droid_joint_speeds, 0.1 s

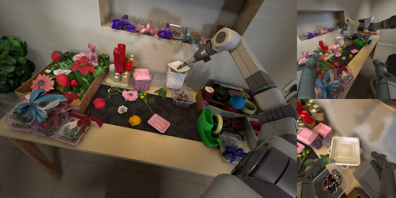R joints 6 72 31 76 -100 75 -120, 577 -700 196, 57 1 -82, 9 -99 6, 119, tips 0 -69 145, 12 67 147, -12 67 147. L joints 57 26 -10 109 108 -91 48, 577 89 353, -10 -95 -30, -98 14 -14, 126, tips 0 75 145, 12 -74 147, -12 -74 147. Torso joints 168. Camera 189 -57 583, 50 -50 -71, -60 -79 14

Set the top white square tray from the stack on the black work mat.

[0.48, 0.10, -0.76, -0.11, 0.04, -0.34, 0.16, 0.06, 0.000, 0.000, 0.000, 0.000, 0.000, 0.000, 0.000, 0.000, 0.000, 0.00, 0.00, 0.00, 0.01, 0.00, 0.00, 0.00, 0.00, 0.000, 0.000, 0.000, 0.000, 0.000, 0.000, 0.000, 0.000, 0.000, 0.000]
